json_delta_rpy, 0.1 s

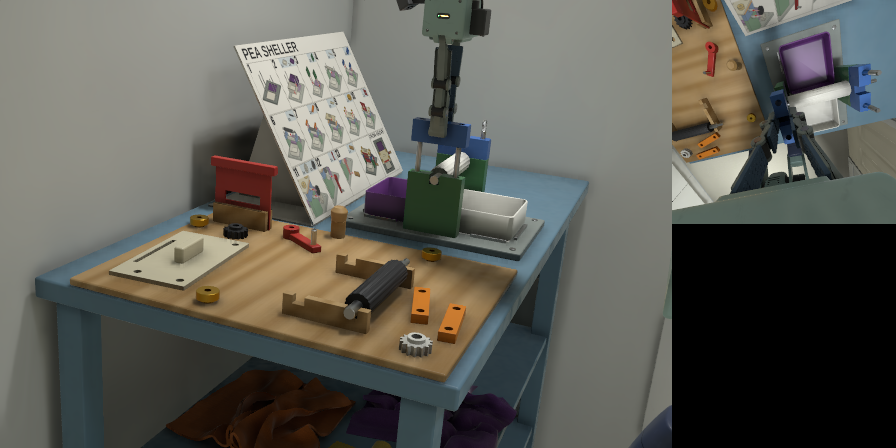R 441 -170 1044, 0 1 -100, -1 -100 -1, 19. Base. Camera 116 995 1262, 36 -88 -31, -91 -40 6

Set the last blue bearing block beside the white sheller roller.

{"arm": {"position": {"x": 0.0, "y": 0.0, "z": -2.3}, "grip": 0.00}}
